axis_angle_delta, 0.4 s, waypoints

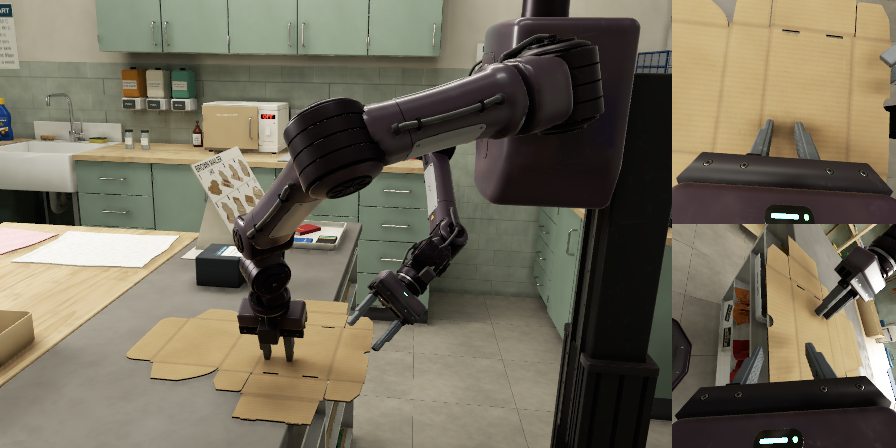R 320 -53 20, 58 57 -58, 70 0 71, 60. L 470 53 18, 0 -42 -91, -100 -1 0, 30. Base. Camera 242 996 517, 13 -96 -26, -99 -14 2

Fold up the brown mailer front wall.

right position: 2.1 -0.5 -0.1; rotation: -0.04 1.00 -0.02 1.0
left position: 0.0 0.1 -1.0; rotation: 0.81 0.59 -0.01 0.1; gripper: 3.0
base: 0.0 0.0 0.0
